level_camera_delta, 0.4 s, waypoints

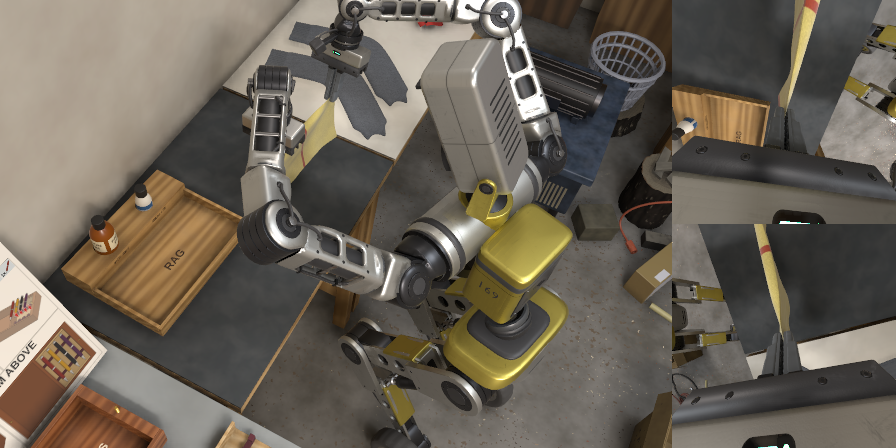R 58 1050 1084, -15 96 -25, -86 0 51, 2. L -55 1052 890, 0 100 0, 86 0 -50, 3. Base. Camera 2052, 5 82 58, 100 -6 0

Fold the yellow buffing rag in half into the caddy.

R500495501500500500499 L500496500500500500502 B500500500
